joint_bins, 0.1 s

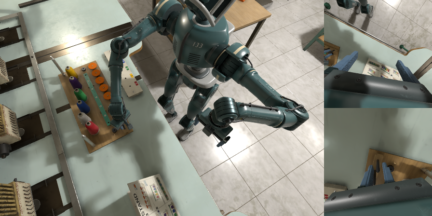R joints 86 2 -113 54 -80 69 -54, 554 -19 86, 0 0 -100, 97 26 0, 26. L joints 124 75 -98 112 109 -110 40, 362 359 385, 0 0 -100, 0 100 0, 110. Torso joints 474. Base. Camera 673 399 1068, -33 -32 -89, -74 68 3

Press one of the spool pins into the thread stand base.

128 128 128 128 128 128 128 60 128 128 128 128 128 128 128 255 128 128 128 128
